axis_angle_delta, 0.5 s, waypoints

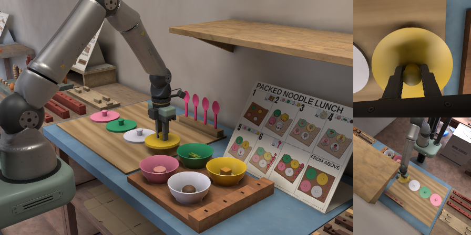R 538 66 64, 0 0 -100, 0 -100 0, 27. Base. Camera -239 -1023 650, 57 74 -36, 79 -62 -2

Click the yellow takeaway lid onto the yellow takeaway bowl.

position: 0.5 -9.3 6.1; rotation: 0.65 0.52 0.55 0.2; gripper: 0.0
base: 0.0 0.0 0.0
